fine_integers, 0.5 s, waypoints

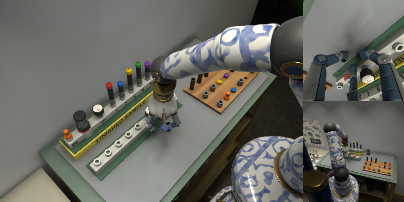R 460 186 71, 1 0 -100, 93 36 1, 34, tips 0 -25 147, 22 12 146, -22 12 146. Base. Camera 123 523 770, 48 -42 -77, -66 -75 -1
45969,18570,7106,17807,25817,83,3401,0,-2505,14656,2161,1249,14631,-2169,1244,14639,0,0,0

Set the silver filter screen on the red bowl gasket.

45797,17290,7609,17838,25799,101,3427,0,-2513,14627,2187,1274,14642,-2201,1213,14649,-1,0,0
